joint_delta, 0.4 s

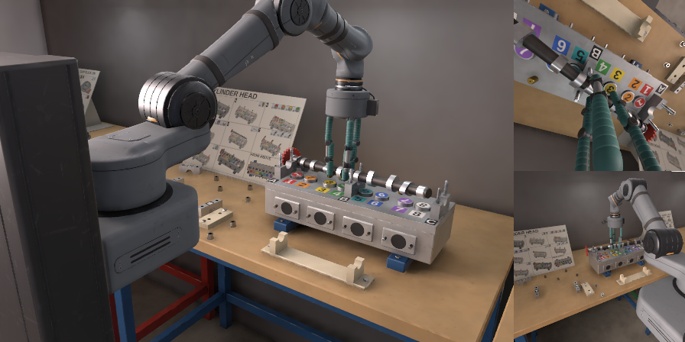R joints -11 22 52 67 -25 79 77, 647 -76 977, -9 -3 -100, -94 33 7, 46. Torso joints 821. Base. Camera -318 -538 1359, 75 56 -34, 60 -80 0

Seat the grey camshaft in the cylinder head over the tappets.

R497505505506505486505500 B500500500
